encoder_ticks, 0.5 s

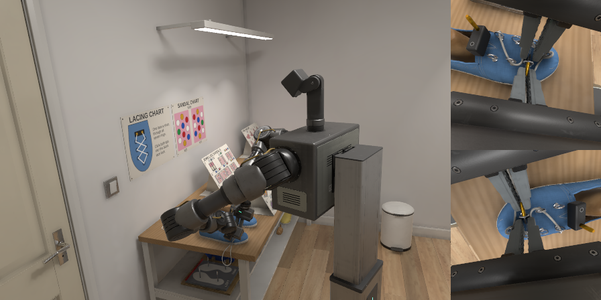R joints 88 -2 -126 98 -47 -20 78, 467 13 66, 22 16 -96, 92 31 26, 8. L joints 57 35 -104 110 -9 -34 -132, 458 50 52, 40 -59 -70, -92 -30 -26, 5. Torso joints 846. Base. Camera -529 1066 852, 68 -69 -25, -72 -69 -7
3050,2023,615,3164,1517,1815,2931,8,2693,2447,862,3305,1941,1655,547,5,846,0,0,2048

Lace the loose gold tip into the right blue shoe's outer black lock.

3033,2030,630,3155,1504,1808,2915,0,2691,2446,862,3301,1944,1659,545,0,847,0,0,2048
